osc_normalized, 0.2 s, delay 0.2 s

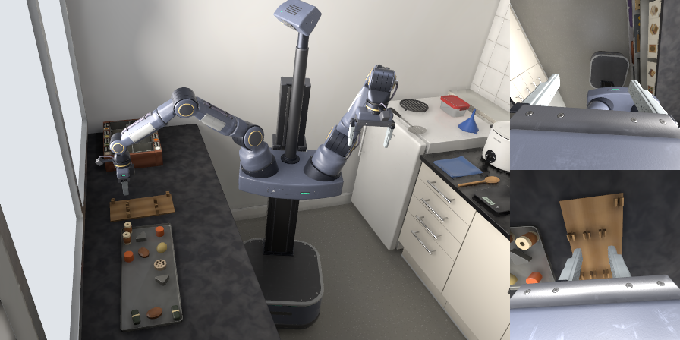R 227 -706 115, 0 0 -100, -96 -28 0, 40. L 428 208 517, 0 0 -100, 0 -100 0, 110. Base. Camera 1723 -180 1248, -83 1 -56, -2 100 5

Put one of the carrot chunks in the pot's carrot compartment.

[0.343, 0.088, -0.044, 0.000, 0.000, 0.000, 0.27, 0.000, 0.000, 0.000, 0.000, 0.000, 0.000, -1.00, 0.000, 0.000, 0.000]
